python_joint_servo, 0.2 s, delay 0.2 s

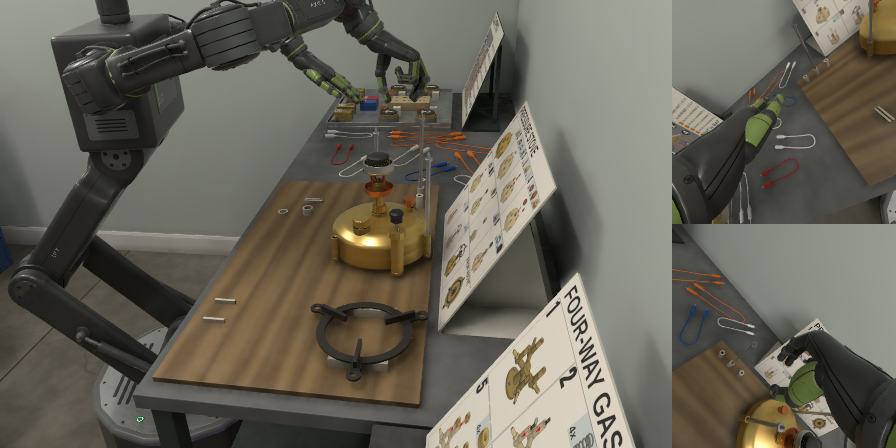R joints 109 27 -98 81 74 -71 53, 619 -116 275, 3 -6 -100, 100 6 2, 38, tips 15 20 124, 24 73 125, 6 74 125, -10 40 66, -22 39 59. L joints 79 49 -71 126 59 -87 62, 441 141 185, -4 1 -100, -98 20 5, 30, tips 55 -104 74, 27 -144 97, 5 -153 102, -18 -145 97, -40 -123 85. Torso joints 380. Base. Camera 492 -1297 601, -2 89 -46, 100 -1 -5
right.servo_j([1.897, 0.479, -1.714, 1.419, 1.290, -1.245, 0.928])
right.gripper.move(0.038)
right.move_thumb(0.015, 0.020, 0.124)
right.move_index(0.024, 0.073, 0.125)
right.move_middle(0.006, 0.074, 0.125)
right.move_ring(-0.010, 0.040, 0.066)
right.move_little(-0.022, 0.039, 0.059)
left.servo_j([1.381, 0.858, -1.246, 2.207, 1.037, -1.514, 1.086])
left.gripper.move(0.030)
left.move_thumb(0.055, -0.104, 0.074)
left.move_index(0.027, -0.144, 0.097)
left.move_middle(0.005, -0.153, 0.102)
left.move_ring(-0.018, -0.145, 0.097)
left.move_little(-0.040, -0.123, 0.085)
torso.move(0.380)
base.move(0.000, 0.000, 0.000)

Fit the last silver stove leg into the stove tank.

right.servo_j([1.826, 0.248, -1.683, 1.068, 1.309, -1.224, 0.905])
right.move_little(-0.021, 0.039, 0.059)
left.servo_j([1.381, 0.859, -1.246, 2.210, 1.037, -1.514, 1.088])
left.move_index(0.027, -0.143, 0.097)
left.move_middle(0.004, -0.152, 0.103)
